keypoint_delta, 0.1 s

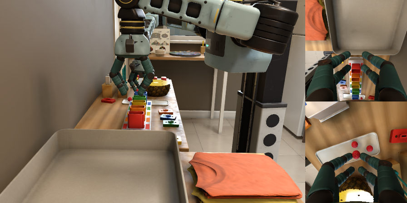R -51 302 1184, -1 100 0, -92 -1 39, 14, tips 19 -15 131, 19 16 131, -19 12 129, -19 -11 129. L -47 166 653, 0 100 0, -100 0 1, 25, tips 19 21 131, 19 -21 131, -19 -20 131, -19 21 131. Base. Camera 367, 0 29 96, 100 -1 0

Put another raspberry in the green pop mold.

R503461433488501506514501495t500503499i500496499m500499500r500500500 L500500499495501501504501501t500499500i500500500m500500500r500499499
